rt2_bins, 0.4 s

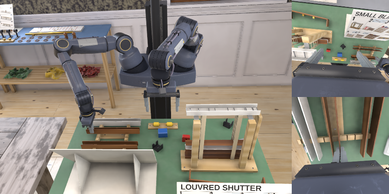R 444 -360 50, 0 0 -100, 100 0 0, 2. L 635 42 358, 0 0 -100, 0 -100 0, 110. Base. Camera 1456 75 1019, -80 -9 -59, -7 100 -7

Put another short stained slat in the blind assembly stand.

0 141 151 163 127 95 128 255 128 128 128 128 128 128 0 128 128 128
